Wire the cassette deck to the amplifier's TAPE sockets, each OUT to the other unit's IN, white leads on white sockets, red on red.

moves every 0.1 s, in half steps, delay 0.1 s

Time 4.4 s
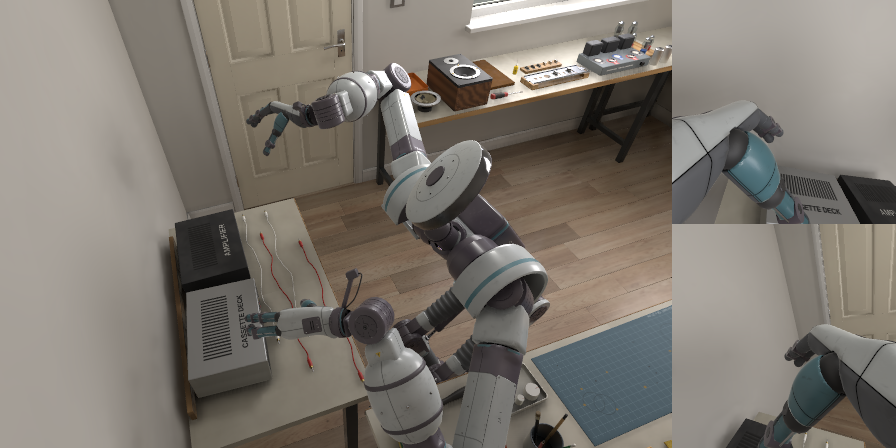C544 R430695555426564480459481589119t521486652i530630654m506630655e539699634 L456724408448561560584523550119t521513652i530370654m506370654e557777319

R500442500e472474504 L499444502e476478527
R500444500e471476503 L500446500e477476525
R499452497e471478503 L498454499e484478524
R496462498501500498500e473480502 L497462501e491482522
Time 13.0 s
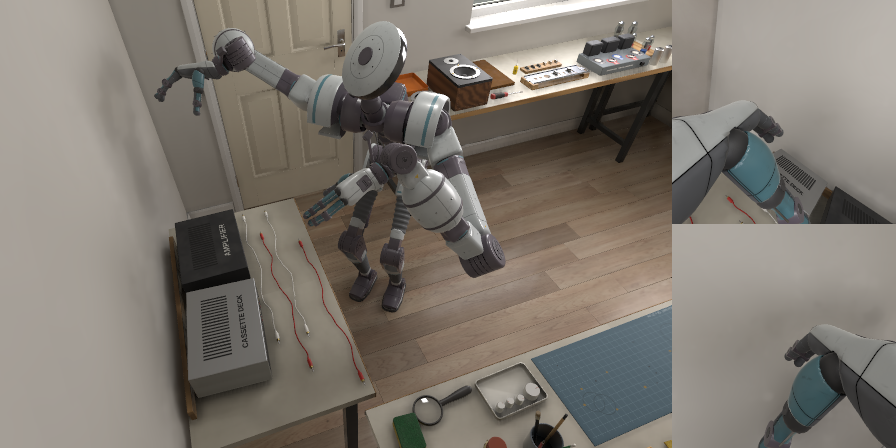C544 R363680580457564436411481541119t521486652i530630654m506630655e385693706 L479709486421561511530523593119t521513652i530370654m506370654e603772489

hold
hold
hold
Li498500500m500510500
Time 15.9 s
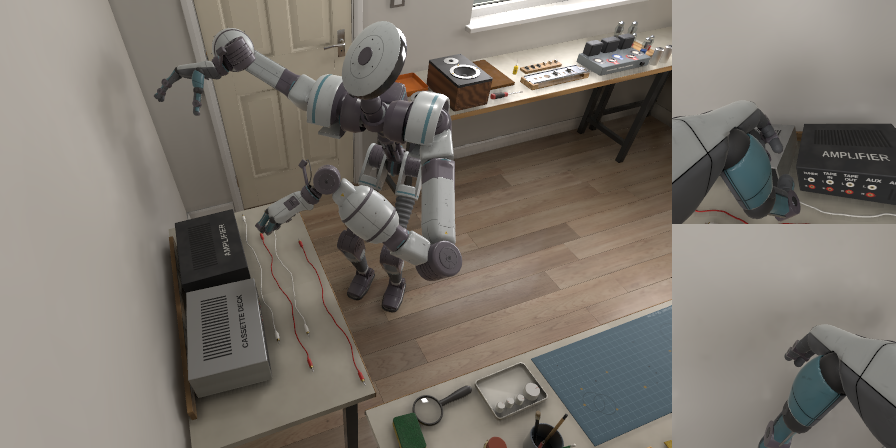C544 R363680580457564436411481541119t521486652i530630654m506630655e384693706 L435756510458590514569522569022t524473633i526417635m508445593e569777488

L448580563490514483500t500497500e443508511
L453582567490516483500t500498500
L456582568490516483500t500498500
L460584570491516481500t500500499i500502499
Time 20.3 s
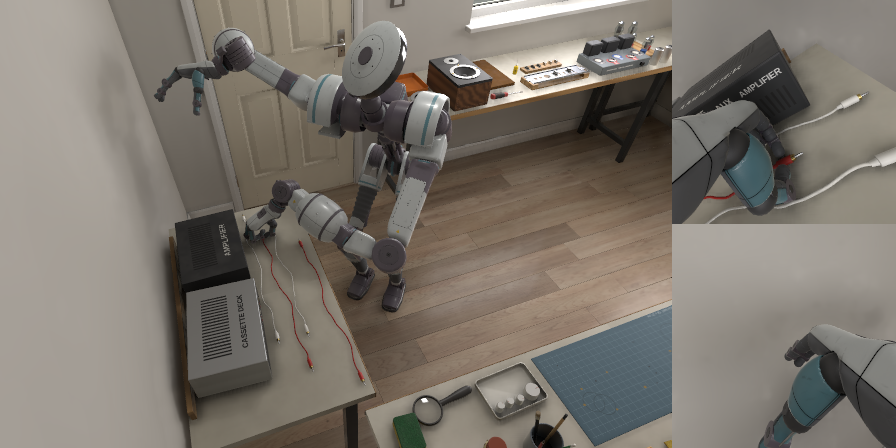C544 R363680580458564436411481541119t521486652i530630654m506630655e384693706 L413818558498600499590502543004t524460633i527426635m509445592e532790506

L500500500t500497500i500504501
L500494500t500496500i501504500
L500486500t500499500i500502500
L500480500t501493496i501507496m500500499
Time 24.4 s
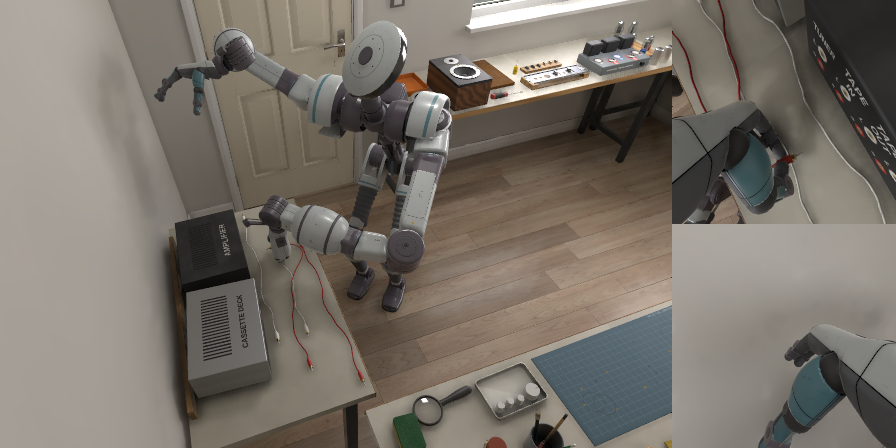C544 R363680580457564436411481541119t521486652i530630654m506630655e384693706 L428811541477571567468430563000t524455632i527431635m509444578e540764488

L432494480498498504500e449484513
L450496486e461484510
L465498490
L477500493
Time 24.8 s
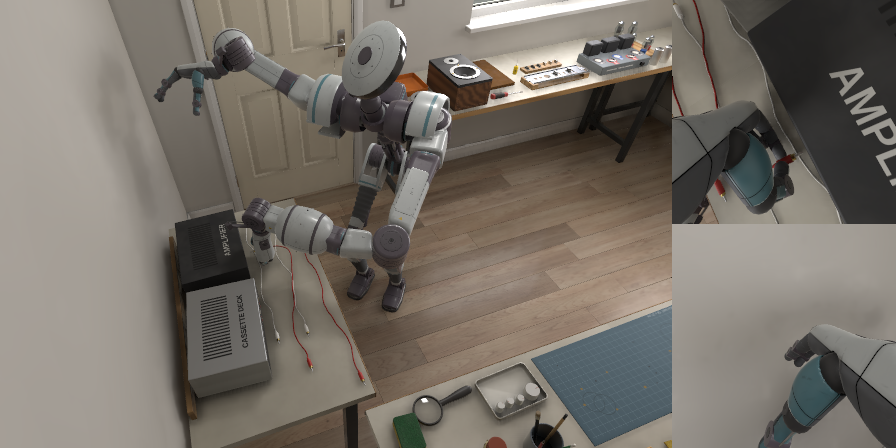C544 R363680580458564436411481541119t521486652i530630654m506630655e384693706 L414809537475571566468430563000t524455632i527431635m509444578e530761491

L483500493
L485500494
L486500496
L491500496
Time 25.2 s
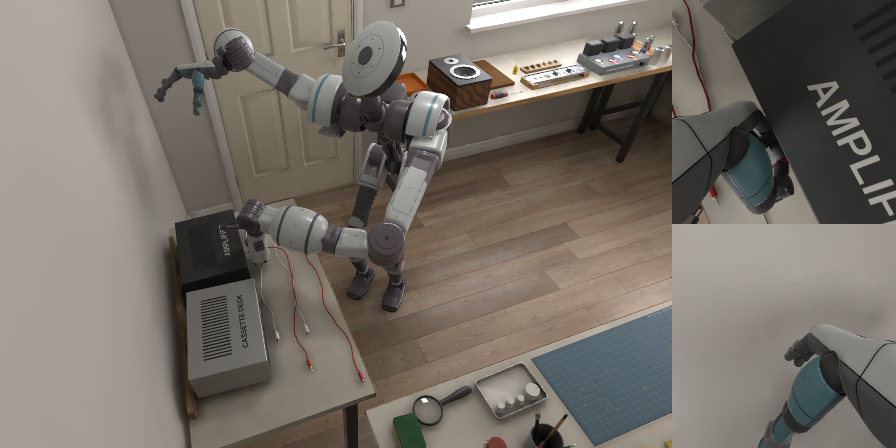C544 R363680580458564436411481541119t521486652i530630654m506630655e384693706 L410809535475571566468430563000t524455632i527431635m509444578e526761493

hold
hold
hold
L492500499498492506500
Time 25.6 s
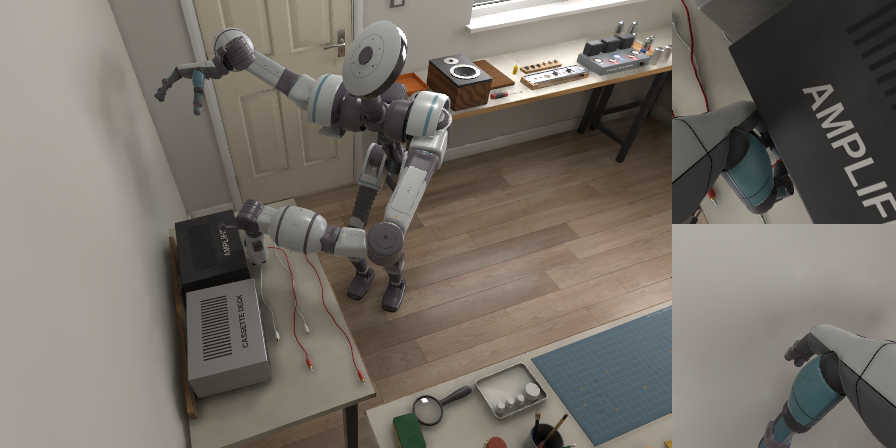C544 R363680580458564436411481541119t521486652i530630654m506630655e384693706 L409809535475571566468430563000t524455632i527431635m509444578e526761493

L488498497496486509500
L486498496495486507500
L484498496496488505500
L480500496498492504500
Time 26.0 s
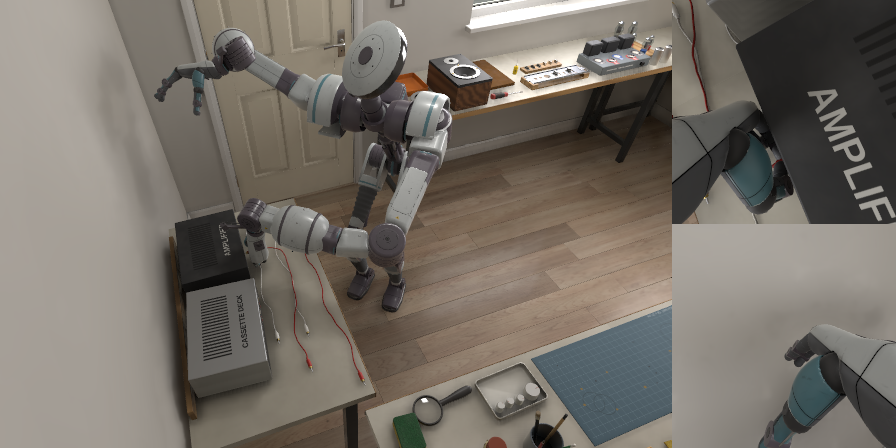C544 R363680580458564436411481541119t521486652i530630654m506630655e384693706 L407809535467571562466430563000t523455632i527431635m509444578e527762493

L479500493t504480489
L479498493499498502500
L480498496
hold
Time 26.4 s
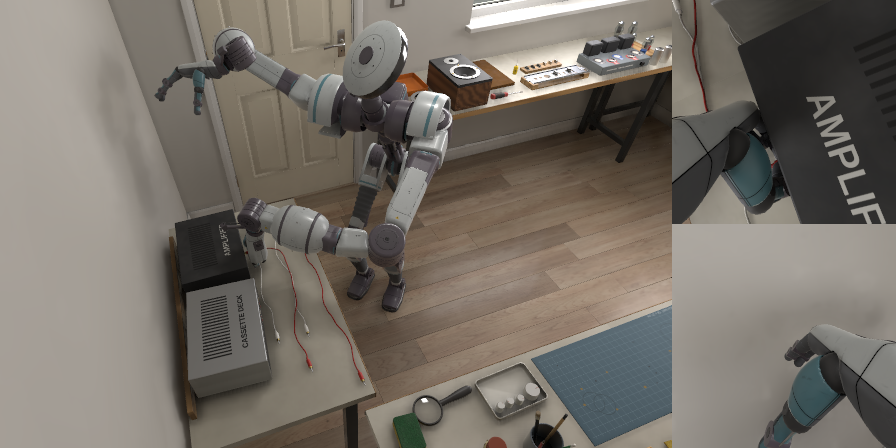C544 R364680580457564436411481541119t521486652i530630654m506630655e384693706 L406809534464571561465430562000t521454632i527431635m509444578e527762493

L486498498500500500500
hold
hold
L486498496
hold
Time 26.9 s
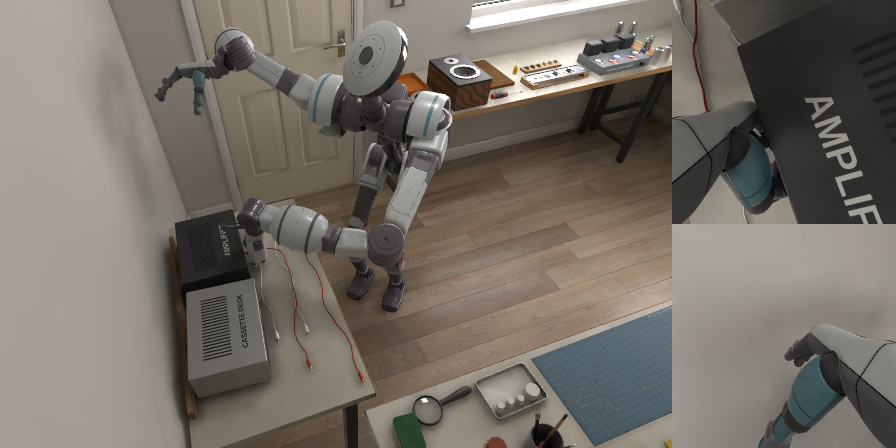C544 R364680580457564436411481541119t521486652i530630654m506630655e384693706 L405809534463571560464430562000t520454632i527431635m509444578e526762493

L492498499500502500500
L497498501500504500500
L501498503500506500500
L505498504
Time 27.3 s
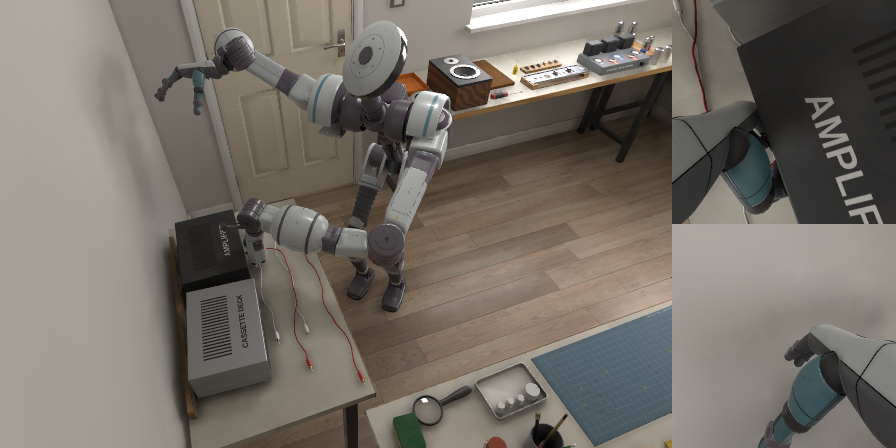C544 R363680580457564436411481541119t521486652i530630654m506630655e384693706 L405809534464571560465430562000t521454632i527431635m509444578e527762493

hold
hold
hold
L501498503500502500500t502490495i502511494
L499498502t499500500i500501500
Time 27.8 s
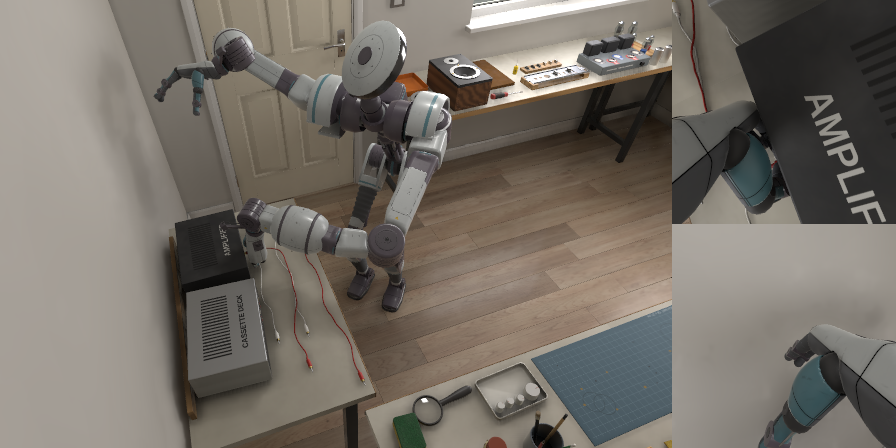C544 R363680580458564436411481541119t521486652i530630654m506630655e384693706 L406809534465571561466430562000t522454632i527431635m509444578e527762493

Lt500501500i500499500
L499498502
Lt501501500
Li500500499
L502498501t500505500i499496499m500500501
L504496500t501509500i499490499m500501506
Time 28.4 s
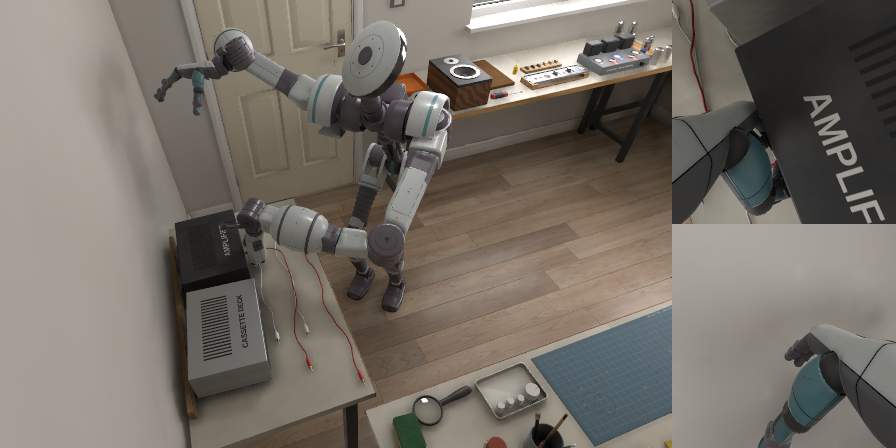C544 R363680580458564436411481541119t521486652i530630654m506630655e384693706 L406809534466571561467430563000t522456632i527428636m509444578e527762493

L514488493t502508501i499488500m500500507
L521480487t502504501i499494500m500500507e517484485
L522474483498502499500i500499501m500500507
L521472487496508500500i500502500m500501506
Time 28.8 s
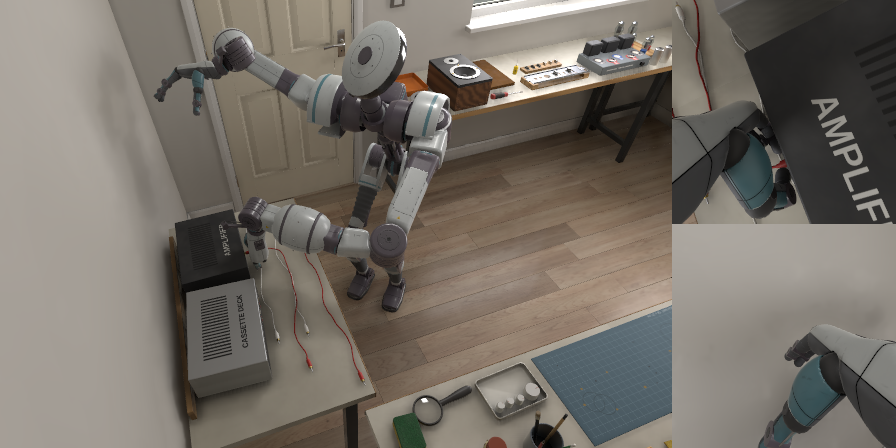C544 R363680580458564436411481541119t521486652i530630654m506630655e384693706 L408807533465571561467430563013t524464633i526417635m509444586e529761491

L518466492493516501500m500501505
L516460498488524504500
L516454504483530504500
L517450505481534505500
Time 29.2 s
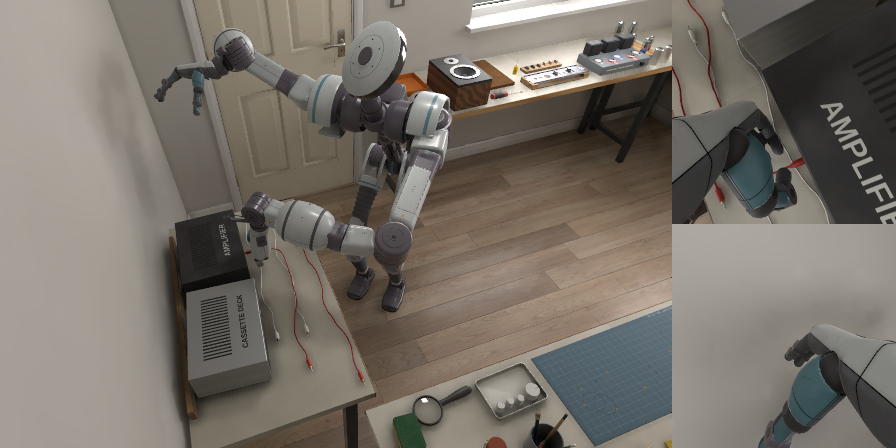C544 R363680580458564436411481541119t521486652i530630654m506630655e384693706 L412800531470574561474433569012t524465633i526419635m509446592e531756488

L520446504480536507500
L523448503480536507500e511448483
L526456506482536506500
L529464508482536506500
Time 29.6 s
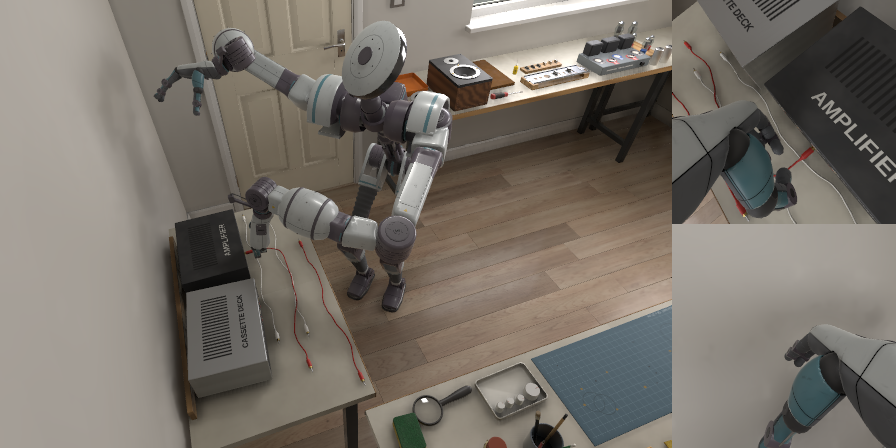C544 R363680580458564436411481541119t521486652i530630654m506630655e384693706 L417790532481581555495443582012t524465633i526419635m509446593e533747485

L537478511481536505500
L542486513481536505500
L548494516481536505500
L550500514482536506500e543484485
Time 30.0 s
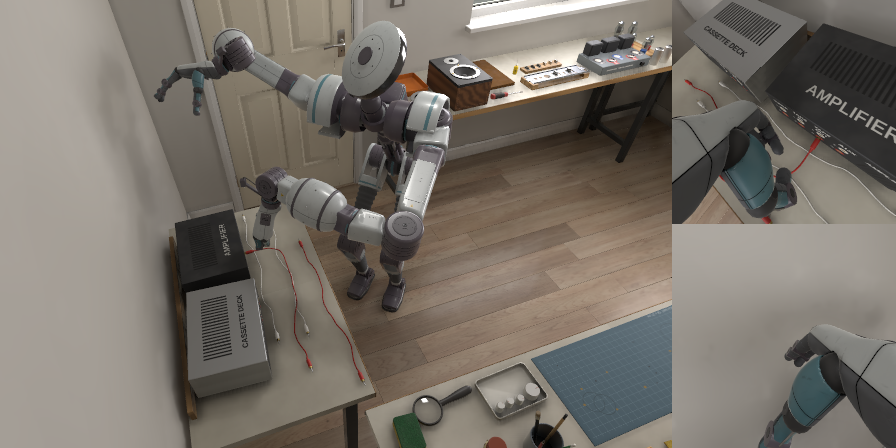C544 R363680580458564436411481541119t521486652i530630654m506630655e384693706 L424785533491588547519455587012t524465633i526419635m509446593e538740482

L554504516482536506500e545484486
L554504516482534506500e547484485
L554502516481536505500
L551504517481536505500
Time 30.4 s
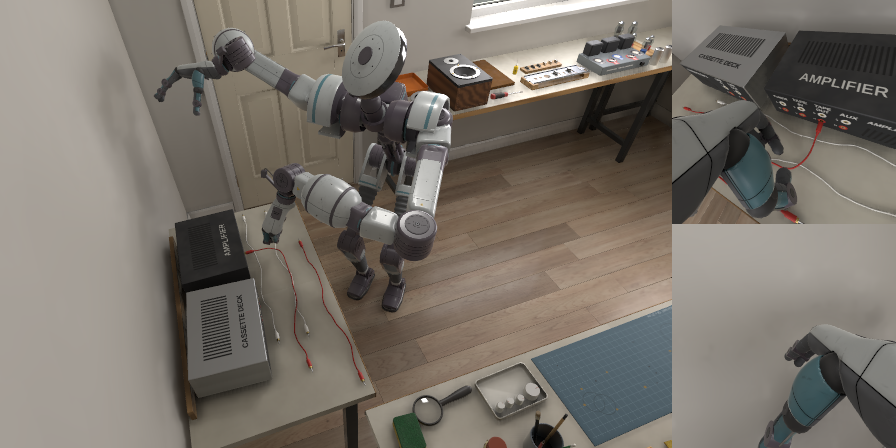C544 R363680580458564436411481541119t521486652i530630654m506630655e384693706 L435786536497593536542468585012t524465633i526419635m509446593e547737479

L550508516481536505500
L548514516482536506500
L540520512482536506500e544494492
L534532512482536506500
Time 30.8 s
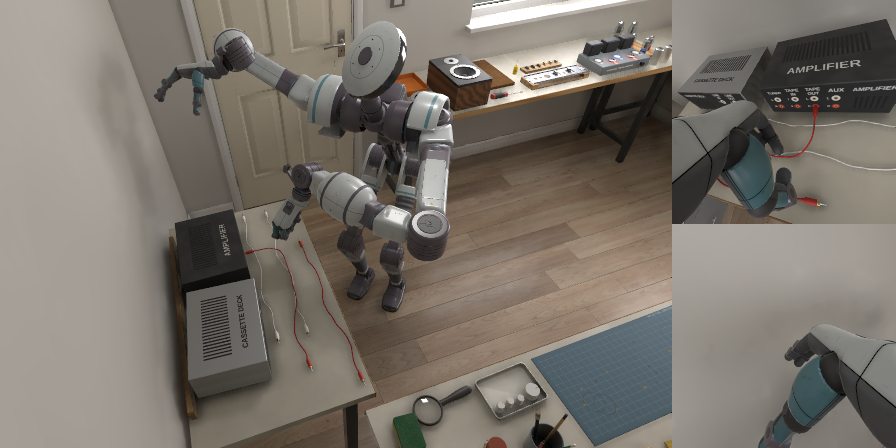C544 R363680580458564436411481541119t521486652i530630654m506630655e384693706 L445788538501597523564482575012t524465633i526419635m509446593e556735477

L526542511481536505500
L520548508481534505500
L517550507482534506500
L517548507484532506500e530514500
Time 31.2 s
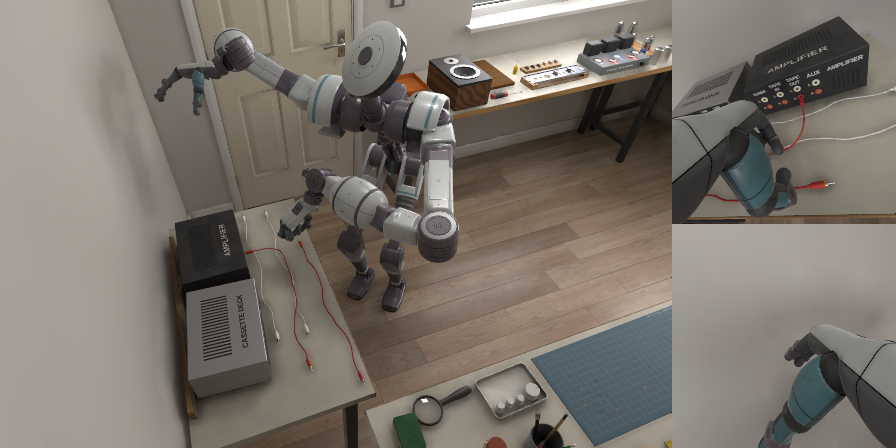C544 R363680580458564436411481541119t521486652i530630654m506630655e384693706 L451795540501600509581494558012t524465633i526419635m509446593e563737476

L515540506487526505500
L511528505490520504500
L506516502
L502506501497504501500
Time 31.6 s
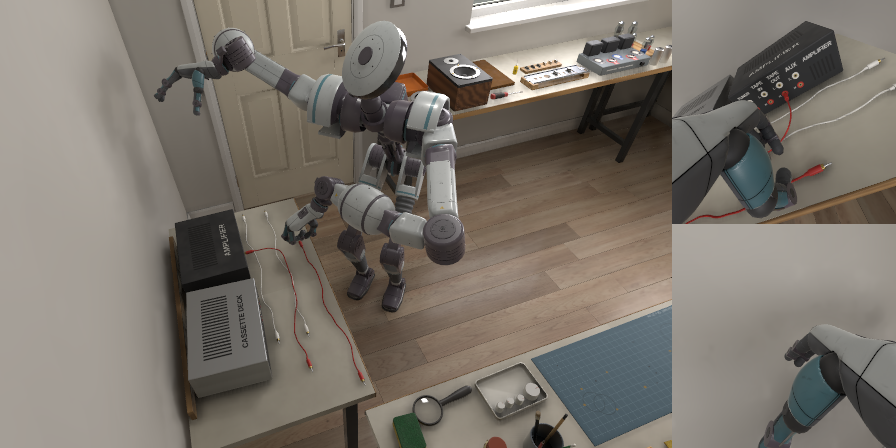C544 R363680580458564436411481541119t521486652i530630654m506630655e384693706 L454804541498600499591502542012t524465633i526419635m509446593e567739476

hold
hold
hold
L495518511502498501500
L492536525503496499500
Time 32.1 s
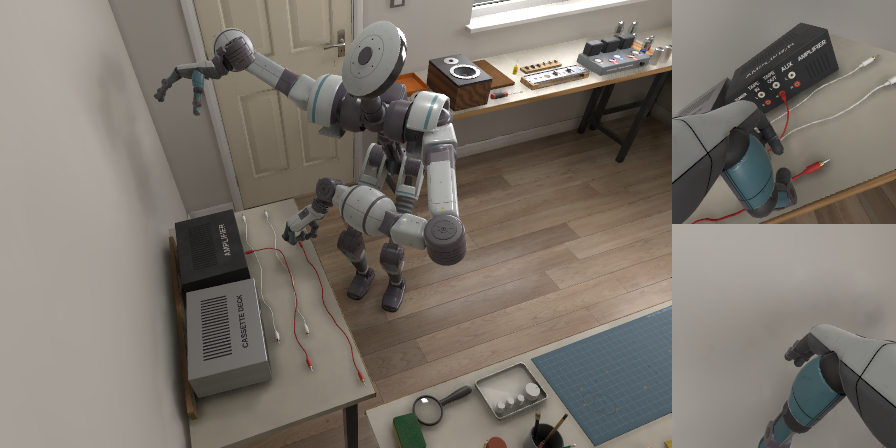C544 R363680580458564436411481541119t521486652i530630654m506630655e384693706 L454804541497600498592503540012t524465633i526419635m509446593e568740476

L491548531503494499500e468540510
L492544525e472534510
L495538517e484530508
L498530510500498500500e494524504
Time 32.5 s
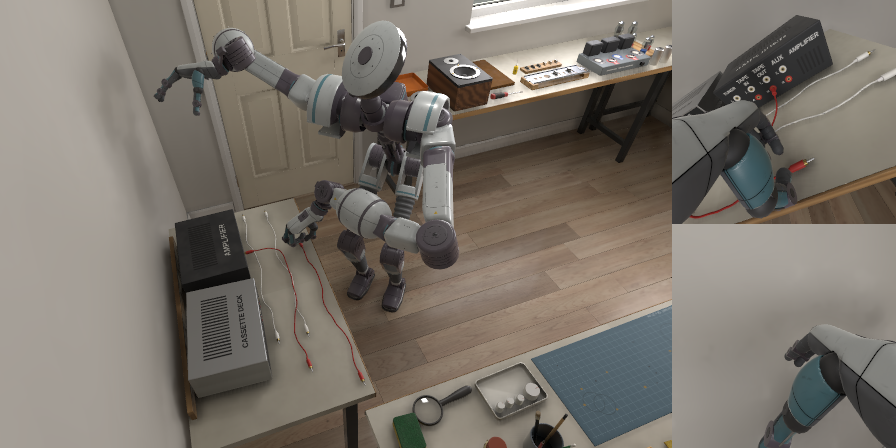C544 R363680580458564436411481541119t521486652i530630654m506630655e384693706 L452812546498600500590502543012t524465633i526419635m509446593e563747478

L500526504e498518504
L500524500e500516504
L500516500e501510503
hold
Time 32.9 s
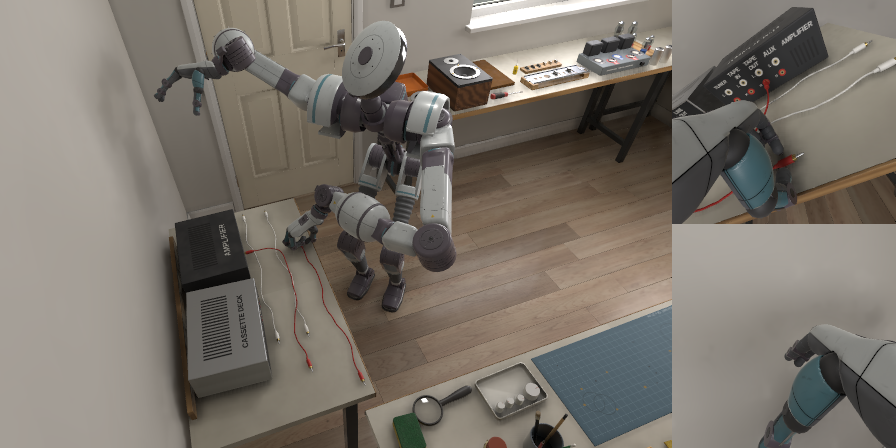C544 R363680580458564436411481541119t521486652i530630654m506630655e384693706 L452818547498600500590502544012t524465633i526419635m509446593e562751479

hold
L500502500t500499500i500501500
L500504500t500496500i500504501
hold
Li500504501
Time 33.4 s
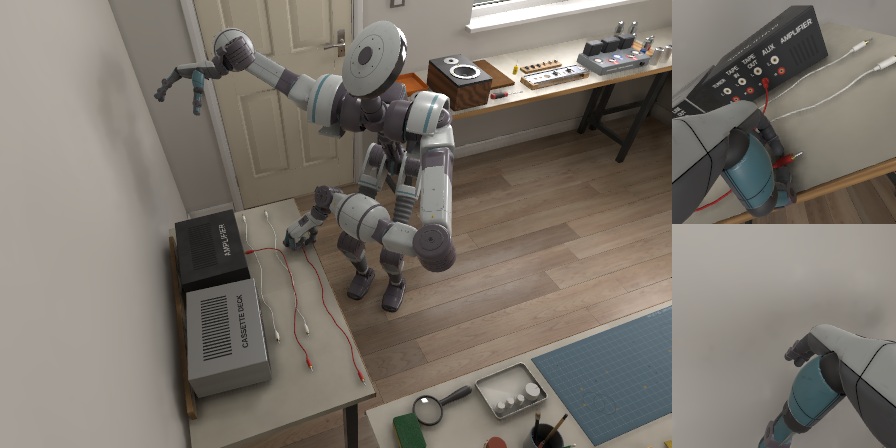C544 R363680580458564436411481541119t521486652i530630654m506630655e384693706 L452819547498600500590502544009t524462633i526421635m509446593e562752479

Lt500498500i500504500
Li500504500
Lt500497500i500504501
L500502500t500497500i500504501
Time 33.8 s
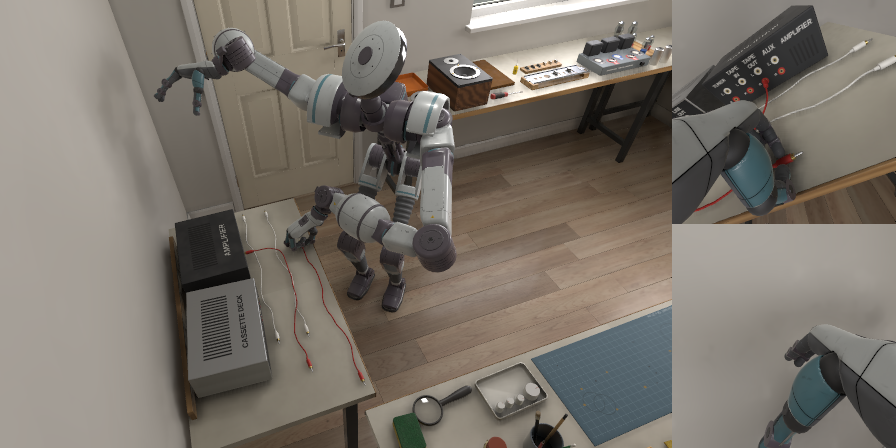C544 R363680580458564436411481541119t521486652i530630654m506630655e384693706 L452819547498600500590502544003t524460633i527426635m509446593e562752479

L500494500t500496500i500504501
L500488500t500496500i500501500
L498480499t501497498i501503498
L497476497500498500500t502489494i503511493m500500497
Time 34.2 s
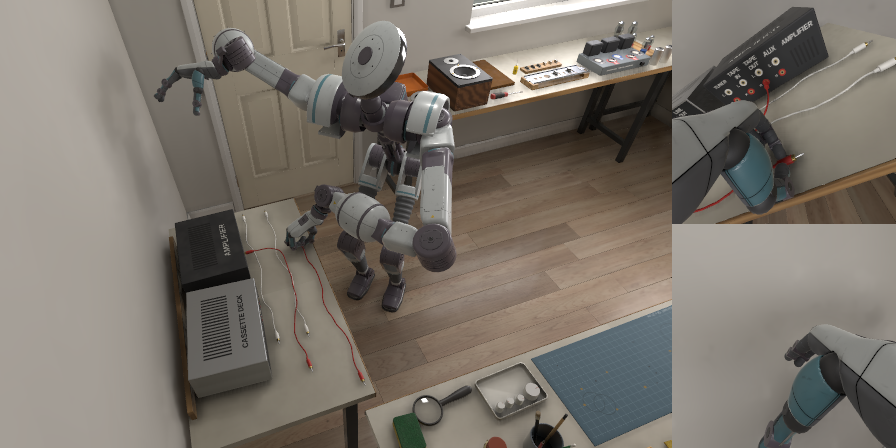C544 R363680580458564436411481541119t521486652i530630654m506630655e384693706 L452817547498600500590502544000t524457634i527429636m509446593e562751479

L489476489505492498500t503482489i504518488m500501496
L482474480509484495500t503480489i504519488m500500496e489482495
L473468467514476493500t503480490i503520488m500500496e482478497
L467464460516470492500m500500496e479480498
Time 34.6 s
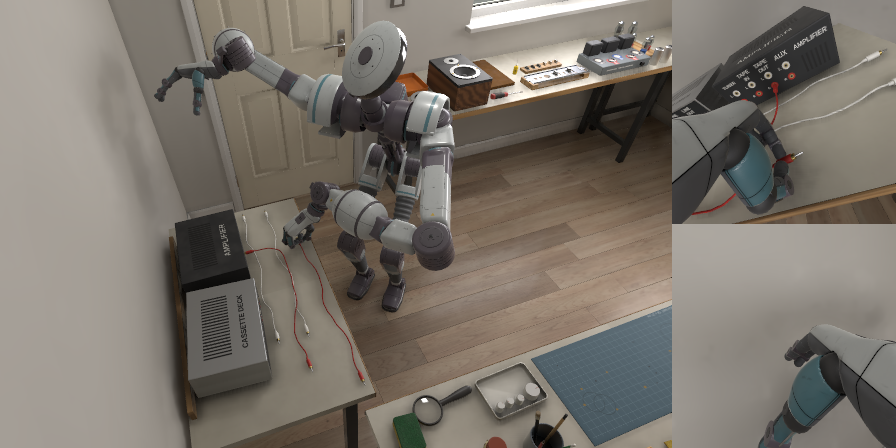C544 R363680580457564436411481541119t521486652i530630654m506630655e384693706 L450812544500600504586498550000t524455631i527430635m509446588e561749479

L463464459516466492500m500500496e477486499
L464466461516466492500i504521486m500500496e473488502
L470474468519466491500e475496503
L478484474519466491500m500500496e479502504
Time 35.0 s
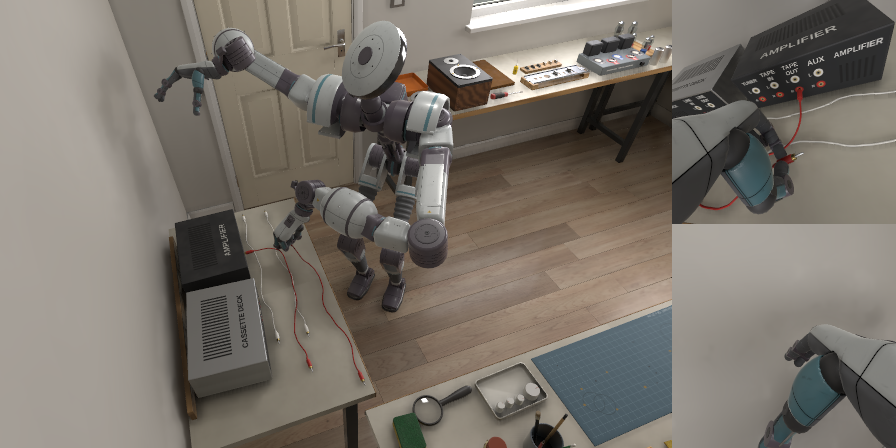C544 R363680580457564436411481541119t521486652i530630654m506630655e384693706 L443805537504599517572486568000t524454632i528431635m509446583e556745479

L485496483516466492500e481510505
L488498486516464492500e482512506
L492502488519464491500m500498498e484516506
L492502488519466491500e486516507
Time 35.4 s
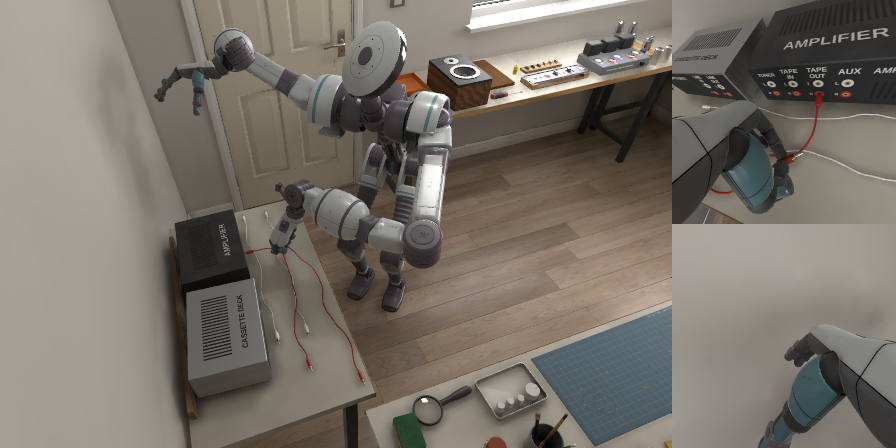C544 R363680580458564436411481541119t521486652i530630654m506630655e384693706 L440803534504595531552472580000t524454632i528431635m509446580e552747480

L492504488517466490500e486518507
L491504490516466492500e489516506
L491506490518466492500
L492504488519466491500
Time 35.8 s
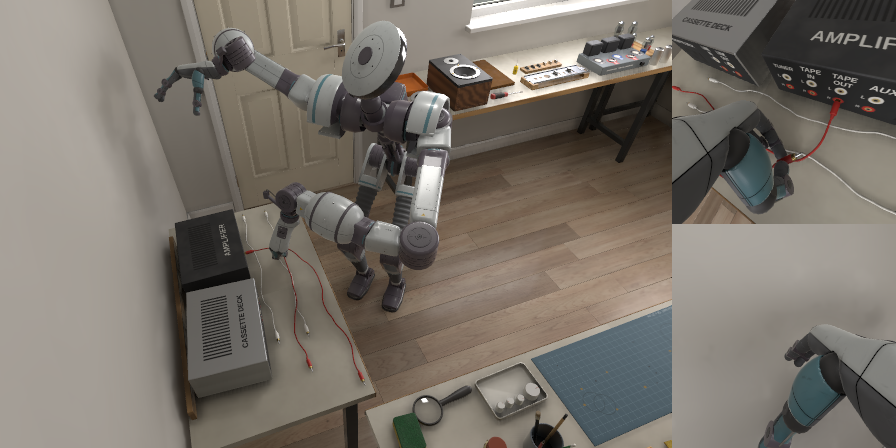C544 R363680580458564436411481541119t521486652i530630654m506630655e384693706 L438804532501590543530458586000t524454632i528431635m509444578e550750481

L496506490519466491500
L497506492517466490500
L502512496519466491500
L503512497519466491500e502520505
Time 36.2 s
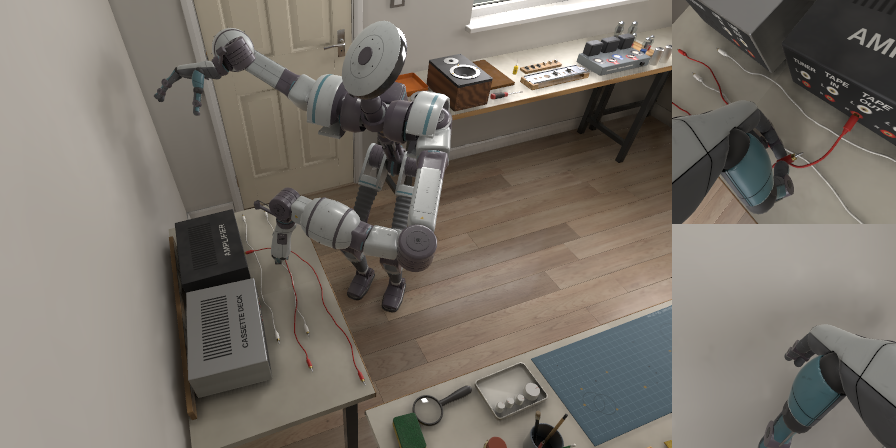C544 R363680580458564436411481541119t521486652i530630654m506630655e384693706 L437805531495584555506446584000t524454632i528431635m509444578e549755483

L505514498519466491500
L507514499517466490500
L508516501517466490500
L508514501516468492500
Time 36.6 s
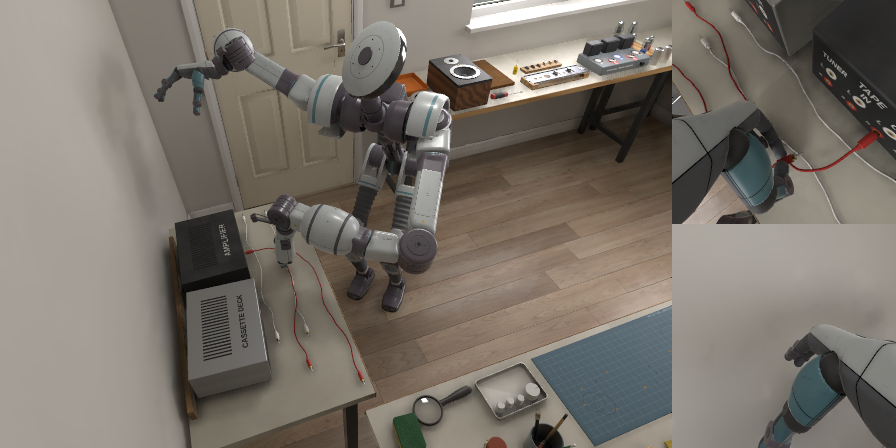C544 R363680580458564436411481541119t521486652i530630654m506630655e384693706 L438807531486576563483435574000t524454632i528431635m509444578e550760484

L506512500514474493500
L504508500510482496500
L502504501
L500502500503498499500
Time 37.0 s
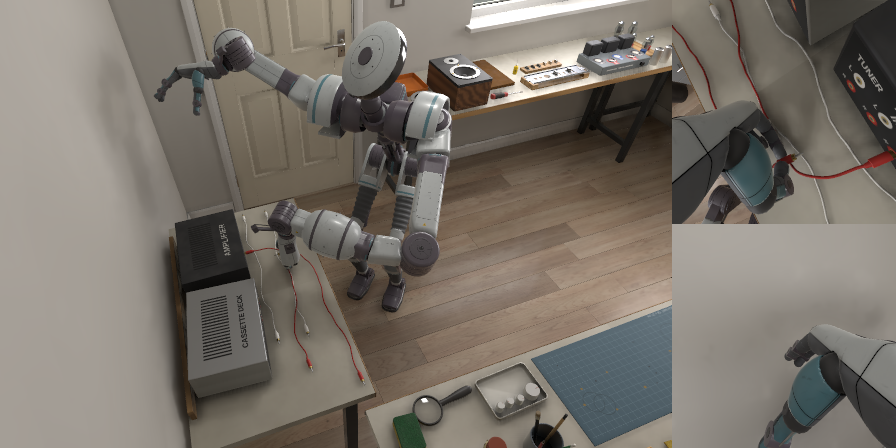C544 R363680580458564436411481541119t521486652i530630654m506630655e384693706 L438809531478571567468430564000t524454632i528431635m509444578e552765485

hold
L500500500
hold
L489500495
L468500489499498502500
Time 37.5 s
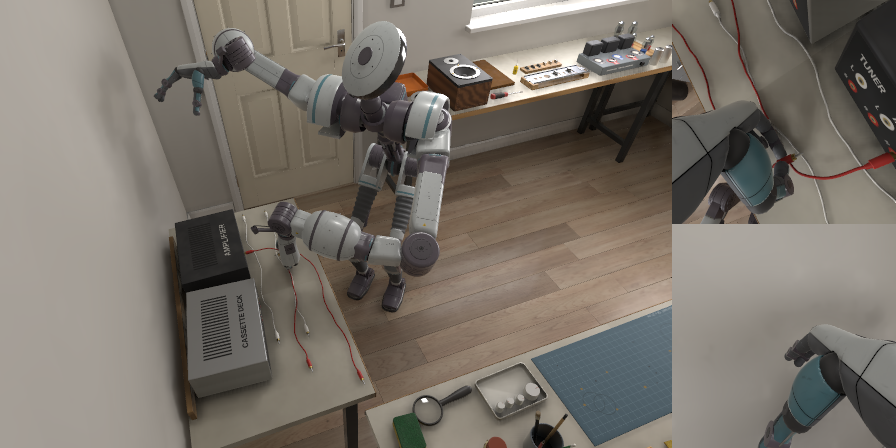C544 R363680580458564436411481541119t521486652i530630654m506630655e384693706 L438809531478571567468430564000t524454632i528431635m509444578e552765485

L443500481498498504500
L424502475498498506500e444486509
L420500473
L429500477498498504500
